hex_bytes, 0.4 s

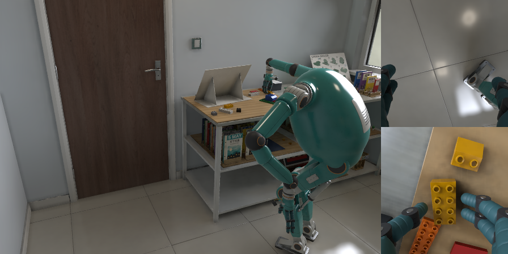R 642 667 2439, 1 100 3, -70 3 -71, 45, tips 0 -32 146, 12 30 147, -12 31 147. L 491 1045 1273, 0 100 1, -8 -1 100, 126, tips 0 75 145, 12 -74 147, -12 -74 147. Base. Camera 1480, 0 38 93, 100 0 0

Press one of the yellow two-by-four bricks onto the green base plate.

8007FF7F880E81A81CBB080084E8018007C18018007B7803800800800800800800000800800800800800800800800800800800800
